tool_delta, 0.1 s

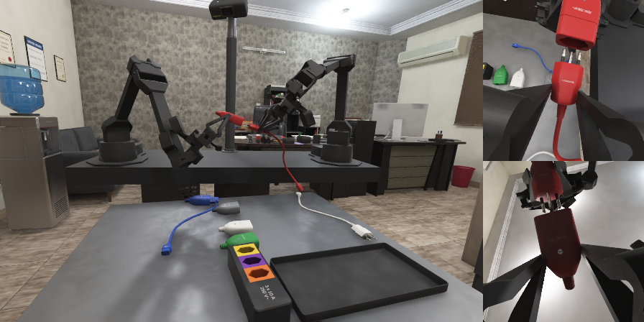R -47 1 681, 68 -73 10, -12 1 99, 42. L 62 37 694, -64 77 -4, -7 0 100, 31. Camera 296, 1 20 98, 100 -3 0

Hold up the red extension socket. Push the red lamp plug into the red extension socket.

R500500500500500500490 L511500503500501500490
